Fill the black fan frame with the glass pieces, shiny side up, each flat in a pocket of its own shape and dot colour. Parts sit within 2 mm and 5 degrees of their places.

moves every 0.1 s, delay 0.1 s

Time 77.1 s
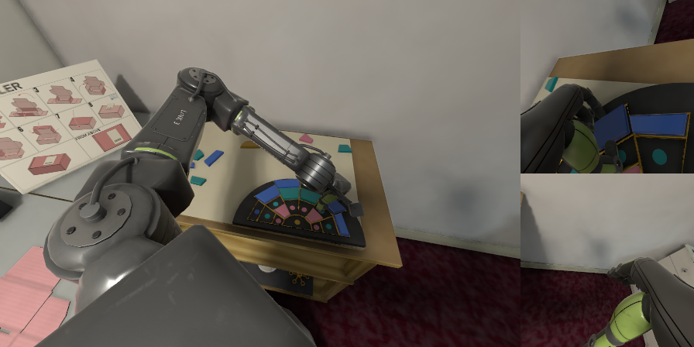C550 R625574283499600499569501572096t515488623i521606624m504606625r487607622l472604602e623566202 L553630330499600501418500442021t516478607i517430608m506455562r490457556l478458551e468556349 E544549

Lt500504500i500497500
hold
Lt500502500
L499498499i500499500m500501505r500502503l500502504
L499494499t500499500m500502507r500503504l500501503
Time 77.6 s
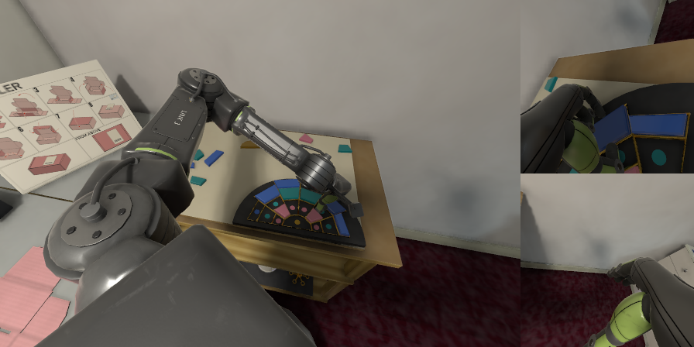C550 R625574283499600499569501572096t515488623i521606624m504606625r487607622l472604602e623566202 L553630330499600501418500442026t516481607i517427608m506455563r490457556l478458551e468556349 E544549

L499490500m500502507r500502506l501502506
L498485502500499500500m500500506l500500503
L497483507500498500500t500496500i500504500m500499505r500500506l501501505
L493484516500496500500r500500504
L489486527500493500500m500500502e480490500
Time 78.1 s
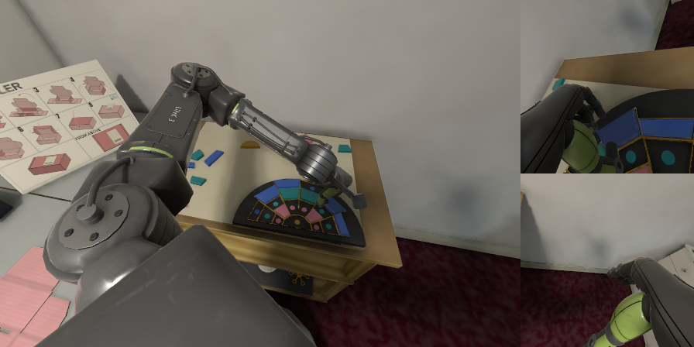C550 R625574283499600499569501572096t515488623i521606624m504606625r487607622l472604602e623566202 L551623334499600501420500440020t517478607i517429608m506456574r490460566l479461559e464553349 E544549

L483491542500490500500t500499499i500501499e476493498
L479496553500487499500t500497499i500504499m500500498r500500498l500500499e473498497
L476499561500485499500t500501500i500502500m500500499r499500500l500501500e471500497
L475499565501484500500t500498499i500503499m500500499r500500499l500500499
L475502562501484500500t501500500i500498500m500500501r500500501l500500501
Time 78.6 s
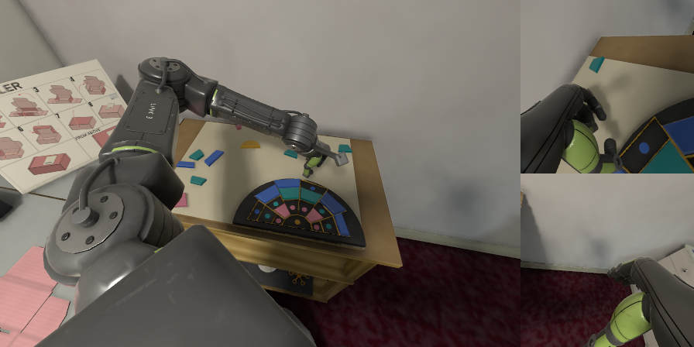C550 R625575283499600499569501572096t515488623i521606624m504606625r487607622l472604602e623566202 L540621363500600500438500422017t516476606i517433607m506456573r490460565l479461559e450552347 E544549

L477505556501486500500
L481510547501488500500t500501501
L486513536501491500500e502503500
L491514523501494500500
L495511513500496499500
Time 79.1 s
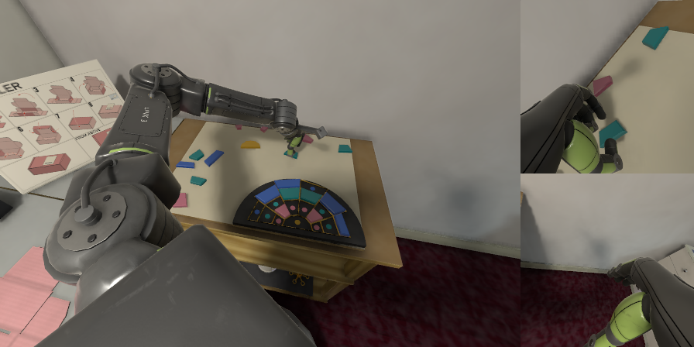C550 R625574283499600499569501572096t515488623i521606624m504606625r487607622l472604602e623566202 L530626386500600501454501411017t517476606i517431607m506456574r490460566l478461560e448553347 E544549

L498506505
hold
L500499498
hold
hold
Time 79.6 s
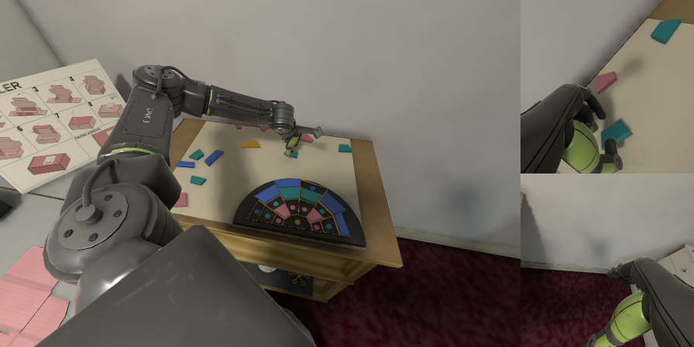C550 R625574283499600499569501572096t515488623i521606624m504606625r487607622l472604602e623566202 L530628387500600501456501410017t517476606i517431607m506456574r490460566l478461560e448554347 E544549

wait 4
L500504498
L500509498500500501500
L500509499
L501506500
L500504500
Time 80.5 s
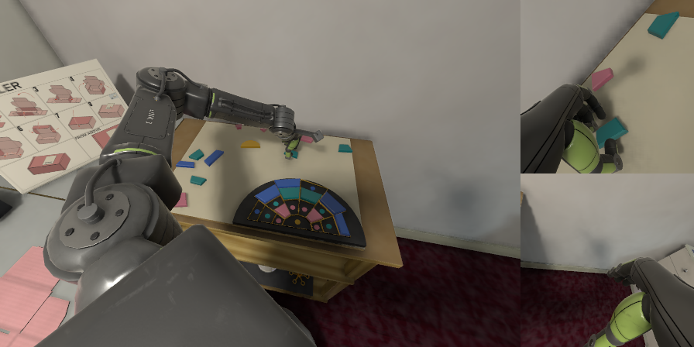C550 R625574283499600499569501572096t515488623i521606624m504606625r487607622l472604602e623566202 L530631387499600500456500410017t517476606i517431607m506456574r490460566l478461560e449555347 E544549

Lt500495500i500504501
hold
Lt501496500i501505500
Li501505500
Lt500502500i500501500
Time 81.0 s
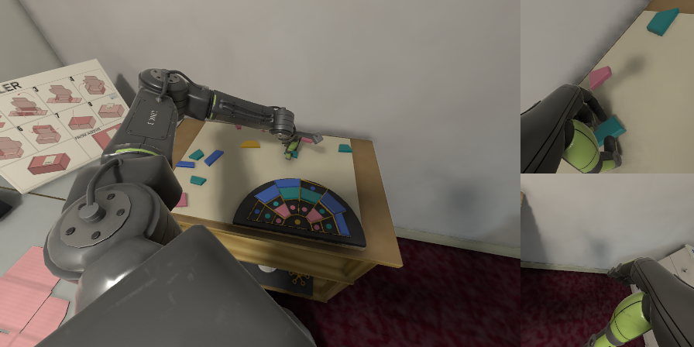C550 R625574283499600499569501572096t515488623i521606624m504606625r487607622l472604602e623566202 L530633387500600500456500410011t517472607i518435608m506456574r490460566l478461560e449556347 E544549

Lt500500499i500502499r500500499l500500499
Lt500497498i500504498m500500497r500500497l501500497
Lt500494498i501507497
Lm500500497r500500497l501499497
L500498499t500494498m500500497r500500497l501500497
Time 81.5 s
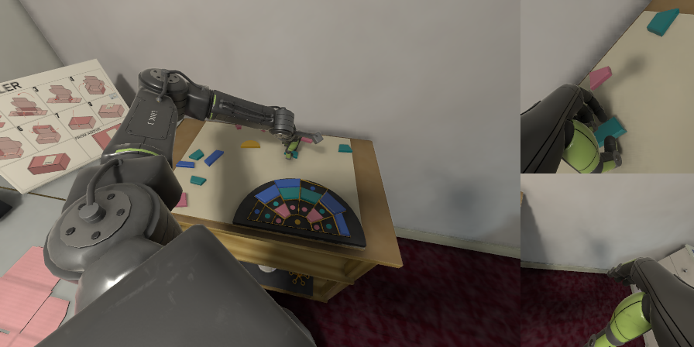C550 R625574283499600499569501572096t515488623i521606624m504606625r487607622l472604602e623566202 L530633387500600501456500410011t517472607i518436608m507456571r490460563l479461557e449556347 E544549

L500497499m500500497r500500497l500500498
L500493499m500500497r500500497l500500498
L499489499
L499485497501502500500t500494497m500500497r500499497l500499498
L499482494501504500500
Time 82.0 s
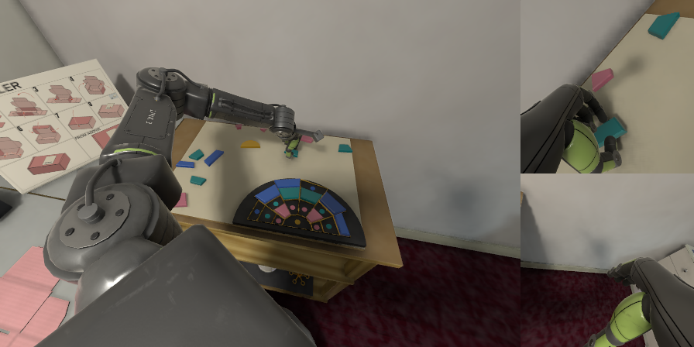C550 R625574283499600499569501572096t515488623i521606624m504606625r487607622l472604602e623566202 L530630387500600500456500410011t517472607i518436608m507456567r490460559l479460554e448555347 E544549

L497480489500510500500m500500497l500499498
L494480484500516500500
L492483476500524500500m500499498r500499499l500499499
L490488469499531500500e473494490
L489493465499536500500
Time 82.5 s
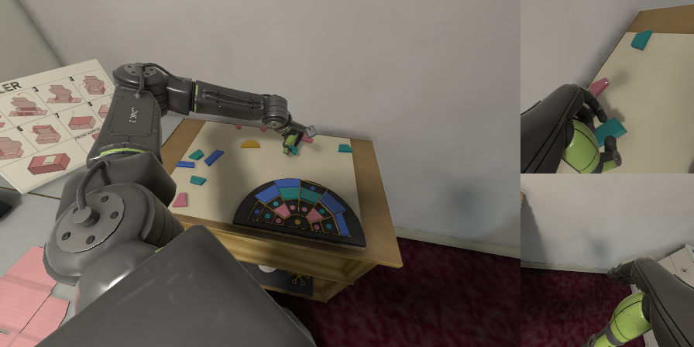C550 R625574283499600499569501572096t515488623i521606624m504606625r487607622l472604602e623566202 L527621379499600501431500428011t517472607i518436608m507455563r490459557l478459551e436551343 E544549

L488497462500538500500r499499499
L488499461500539500500
L488500461499540500500
L487499461499540500500
L487499460499540500500
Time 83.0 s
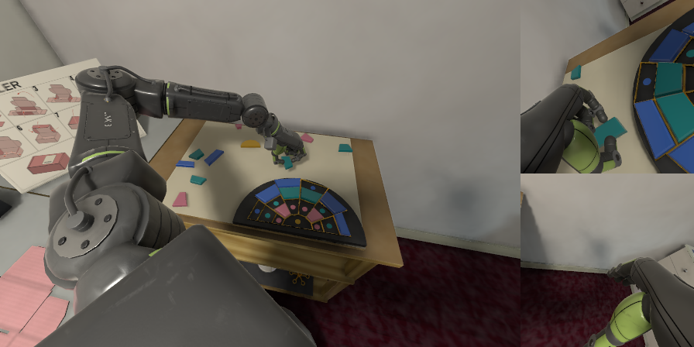C550 R625573283499600499569501572096t515488623i521606624m504606625r487607622l472604602e623565202 L521620359500600501400500491012t517472607i518436608m507455563r490458556l478458551e426553338 E544549

L487500460499541501500
L488500461499540501500e504498502
L489499462499538500500
L489499465499535500500
L490502471499528501500
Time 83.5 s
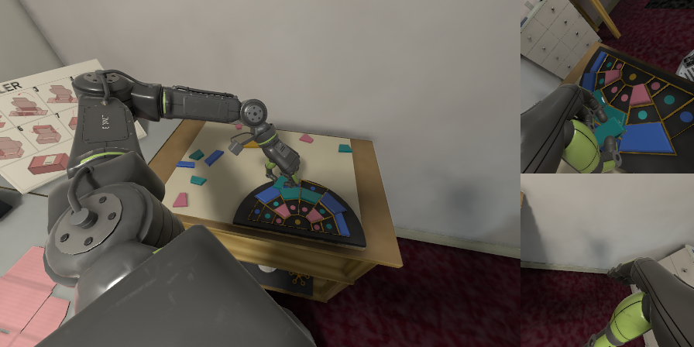C550 R625574283499600499569501572096t515488623i521606624m504606625r487607622l472604602e623566202 L515620340500600501416500554012t517472607i518436608m507455563r490458556l478458551e426554339 E544549

L493504478500522501500
L496508485500515501500
L497510491500508500500
L498507496499503500500
hold
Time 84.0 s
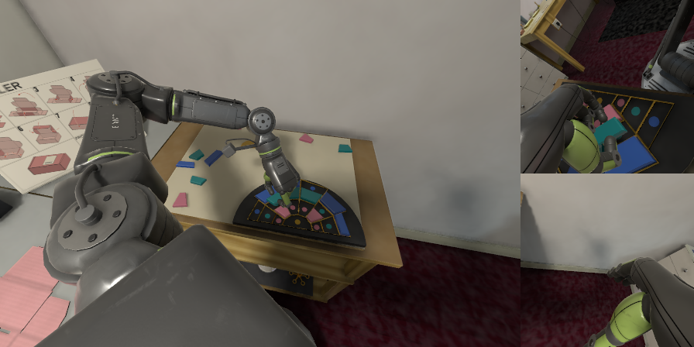C550 R625574283499600499569501572096t515488623i521606624m504606625r487607622l472604602e623566202 L512624330500600501441499581012t517472607i518436608m507455563r490458556l478458551e430555341 E544549

L500499499500500500500
hold
L500499499
L500501500499500501500
L500504500498500502500
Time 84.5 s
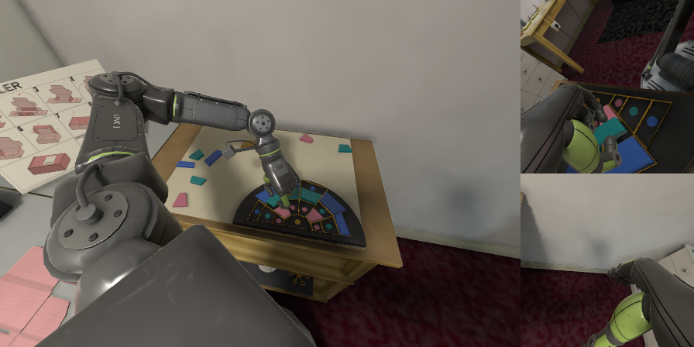C550 R625574283499600499569501572096t515488623i521606624m504606625r487607622l472604602e623566202 L512625330499600500442500581012t517472607i518436608m507455563r490458556l478458551e431555341 E544549

L500506500
L500506500
L500504499
Lt500495497i501505498r500499500
L500500499t500498499i500502499
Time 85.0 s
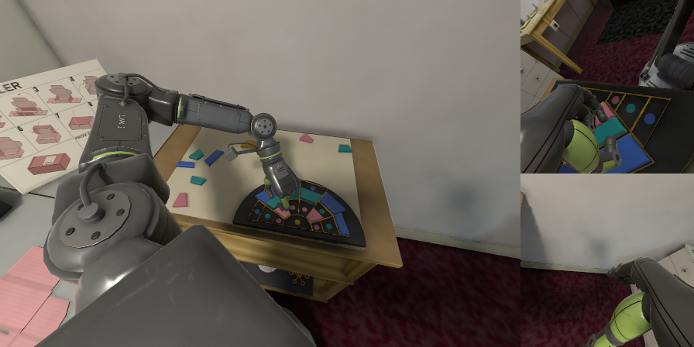C550 R625574283499600499569501572096t515488623i521606624m504606625r487607622l472604602e623566202 L512628330498600499442500581012t517472607i518436608m507455563r490458556l478458551e432556342 E544549

Lt500501500i500499500r500501500
Lt500504500i500497500r500501500
Li500496500
Lt500502500m500501504r500501502l500501502
L499498499m500502507r500501506l500501503
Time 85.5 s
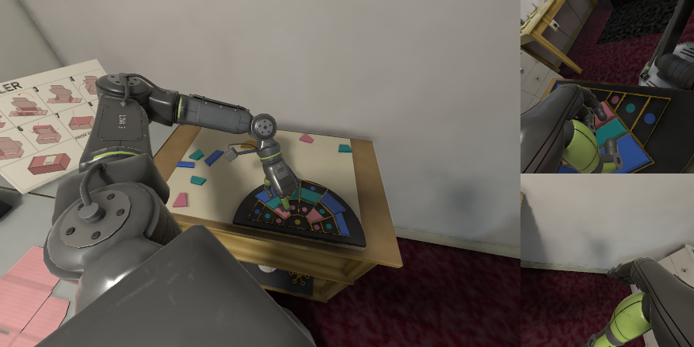C550 R625574283499600499569501572096t515488623i521606624m504606625r487607622l472604602e623566202 L512628330498600499442500581017t517475607i518433608m507455563r490458556l478458551e432556342 E544549

L499494499t500499500m500502507l501503504
L499490500m500500506l501501505
L498485501500499500500t500499499m500499504r500500502
Re500501500 L495483504t499503499i499496499m500499503r500500502l500499503e493493497
L487487511500497500500r500500502l500500502
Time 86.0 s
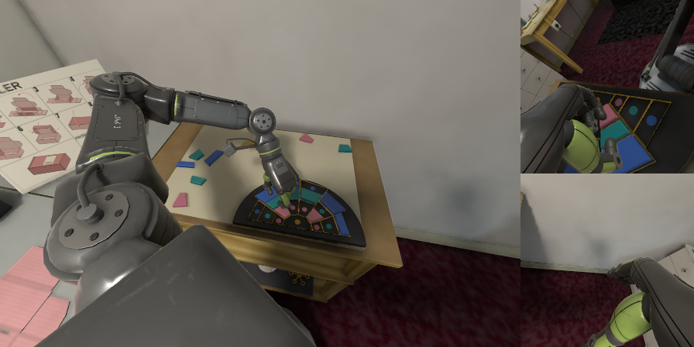C550 R625574283499600499569501572096t515488623i521606624m504606625r487607622l472604602e623566202 L511623330498600498441500581016t517475607i517432608m507457573r490459563l479461558e431555341 E544549

L479493519500495500500r500500502
L468497529500493500500r500500502
L459499537501492500500
L453499543501490500500
L451499546501490500500
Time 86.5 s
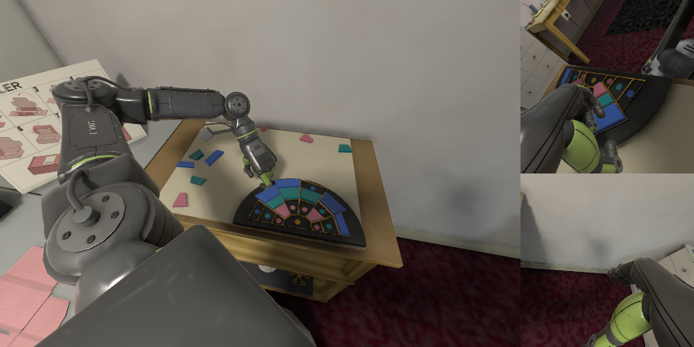C550 R625574283499600499569501572096t515488623i521606624m504606625r487607622l472604602e623566202 L495621345499600499432500573021t516478606i517428607m507456574r490459566l478461559e419555334 E544549

L449500547501489500500
L450500546501489500500
L453502544501490500500
L457505540501491500500
L465510533501493500500
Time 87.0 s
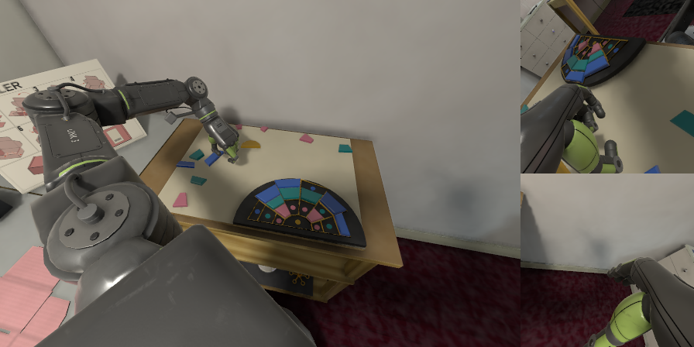C550 R625574283499600499569501572096t515488623i521606624m504606625r487607622l472604602e623566202 L466622372501600500418501557021t516478606i517428607m507456574r490459566l478461559e411556327 E544549

L473514525501495500500
L483515516501496501500
L490512509
L496506503
L499501500
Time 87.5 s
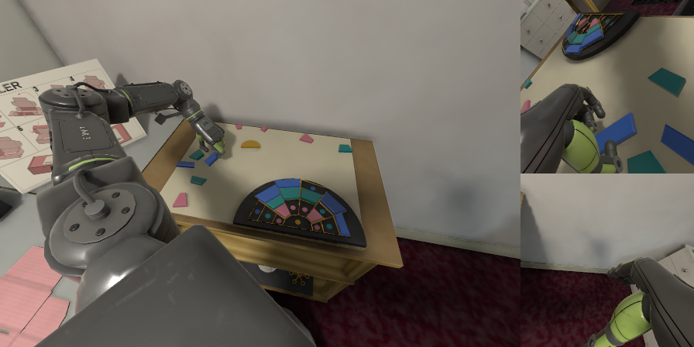C550 R625574283499600499569501572096t515488623i521606624m504606625r487607622l472604602e623566202 L457629380500600500414500552021t516478606i517428607m507456574r490459566l478461559e415557330 E544549

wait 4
L501498499
hold
hold
hold
L500503498500499500500
L500507498
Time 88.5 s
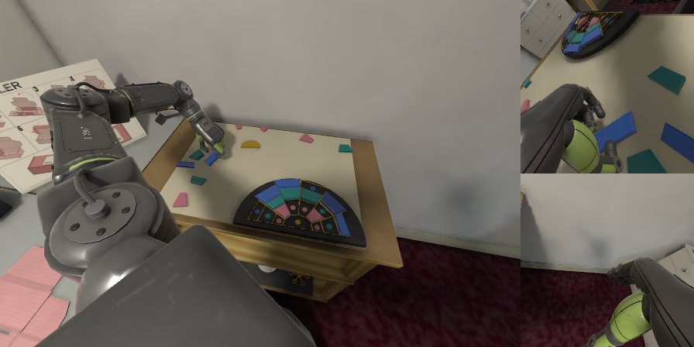C550 R625574283499600499569501572096t515488623i521606624m504606625r487607622l472604602e623566202 L457629381500600501414500552021t516478606i517428607m507456574r490459566l478461559e415557330 E544549

L500508499
L500506500
L500503499
L500501498t501495500i501504500
hold
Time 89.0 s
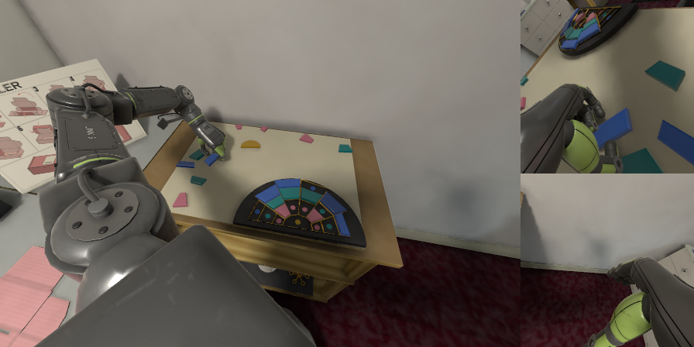C550 R625574283499600499569501572096t515488623i521606624m504606625r487607622l472604602e623566202 L457633380500600500414500551021t516478606i517428607m507456574r490459566l478461559e416557331 E544549

Li501504500
Lt500503500i500504500
Li500504500
Lt500502500i499500500
Lt500498500i500501500r500500499
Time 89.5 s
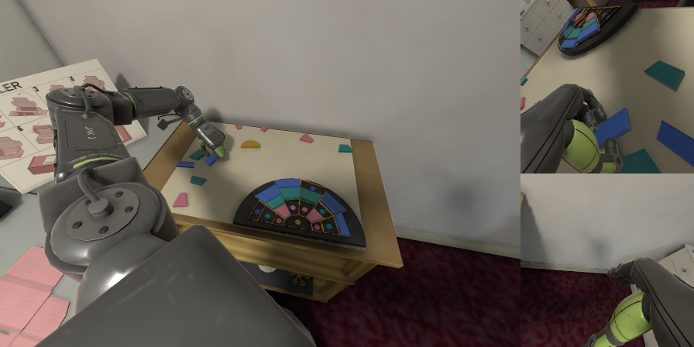C550 R625574283499600499569501572096t515488623i521606624m504606625r487607622l472604602e623566202 L457633380500600500414500551016t517477606i518434607m507456574r490459566l478461559e416557331 E544549

Lt500494499i500503499m500500497r500500497l501500497
Lt500494498i501505498
Lt500499500i500501500m500500501r500500501l500500501
Lt500497499i500503499m500500501r500500501l500500501
Lt500495498i501506498m500500498r500499498l500500499
Lt500494498r500500497
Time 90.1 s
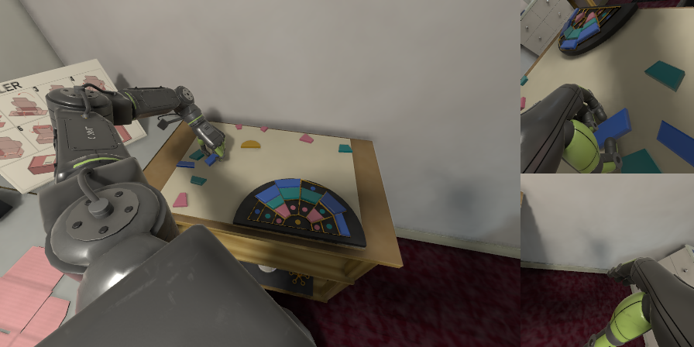C550 R625574283499600499569501572096t515488623i521606624m504606625r487607622l472604602e623566202 L457633380500600500414500551014t517474607i517434608m507456572r490459564l479461558e416557331 E544549

L500498499i501508497m500500497r500500497l501499498
L500496499m500500497r500500497l501499498
L500493499m500500497l501499498
L501489499
L503485498500499500500m500500497r500499497l500500498
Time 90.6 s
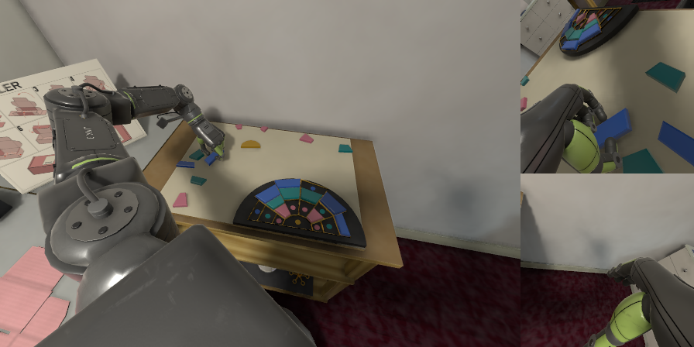C550 R625574283499600499569501572096t515488623i521606624m504606625r487607622l472604602e623566202 L457631380500600500414500551014t517474607i517434608m507456567r490459560l479459554e415557330 E544549

L506481496500497499500
L515479492500491499500
L524480488500486500500t500493497m500499498r500499498l500499498
L536483483500479500500
L547488479500474500500
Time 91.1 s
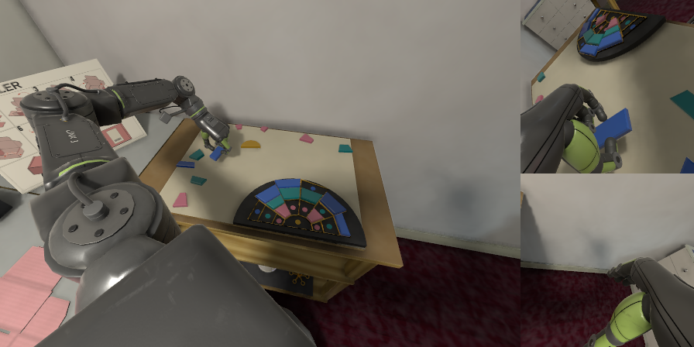C550 R625574283499600499569501572096t515488623i521606624m504606625r487607622l472604602e623566202 L465622377500600500407500536014t517474607i517434608m507456564r490458557l478459552e411556326 E544549

L552493477500471500500
L552496477500470500500
L548498478500472499500
L544498480500475499500
L541498481500477499500
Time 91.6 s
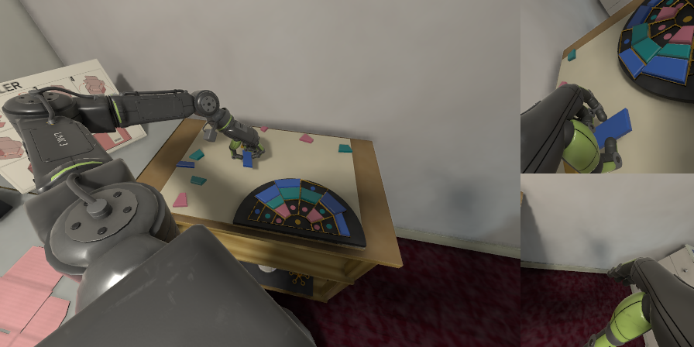C550 R625574283499600499569501572096t515488623i521606624m504606625r487607622l472604602e623566202 L494620366500600500402500481014t517474607i517434608m507455563r490458556l478459551e408556324 E544549

L540498481500477499500
L539499482500477500500
L539498483500477500500
L541498482500476500500
L545498481500474499500
